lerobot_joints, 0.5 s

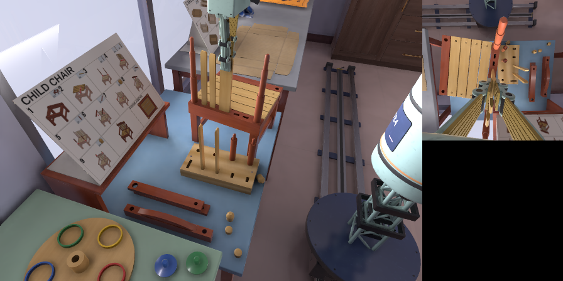R joints -1 35 118 0 27 9, 692 16 407, 0 0 -100, 14 99 0, 8. Torso joints 226. Base. Camera 479 778 819, 24 -68 -70, -94 -33 0
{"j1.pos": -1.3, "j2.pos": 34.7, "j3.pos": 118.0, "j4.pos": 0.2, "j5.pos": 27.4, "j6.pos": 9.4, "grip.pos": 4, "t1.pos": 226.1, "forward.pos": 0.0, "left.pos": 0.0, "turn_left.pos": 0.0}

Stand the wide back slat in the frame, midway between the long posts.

{"j1.pos": -1.3, "j2.pos": 34.8, "j3.pos": 118.0, "j4.pos": 0.2, "j5.pos": 27.3, "j6.pos": 9.4, "grip.pos": 13, "t1.pos": 226.0, "forward.pos": 0.0, "left.pos": 0.0, "turn_left.pos": 0.0}
